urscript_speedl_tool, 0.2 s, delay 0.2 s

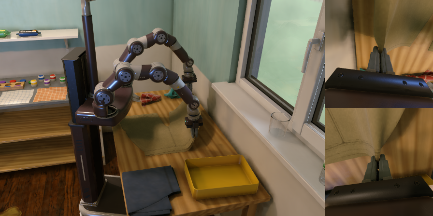R 200 971 1417, 10 99 3, 98 -11 18, 9. L 204 894 1854, 11 99 2, -98 11 -17, 6. Base. Camera 1074, 1 49 87, 100 -1 0

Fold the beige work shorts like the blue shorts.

speedl(in_tool([-0.003, -0.059, -0.055, -0.11, 0.02, 0.00]), a=5) # right
rq_move(242) # right
speedl(in_tool([0.002, 0.110, -0.106, 0.16, 0.00, -0.01]), a=5) # left
rq_move(238) # left
set_base([0.000, 0.000, 0.00])
